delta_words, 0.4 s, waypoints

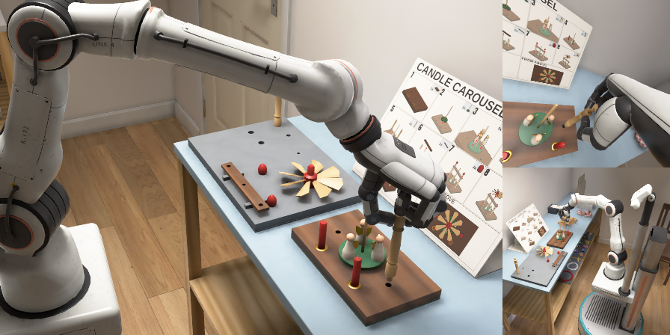R 252 630 825, 2 100 -1, 100 -2 -9, 4, tips 24 48 154, 26 83 157, 9 64 89, -15 60 80, -31 59 72. Base. Camera 1609, 0 53 85, 100 0 0

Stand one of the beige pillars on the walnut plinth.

R right 1 down 4 tipaway 0 close 4t501509496i502491495m500500500r500500500l501499501 B500500500
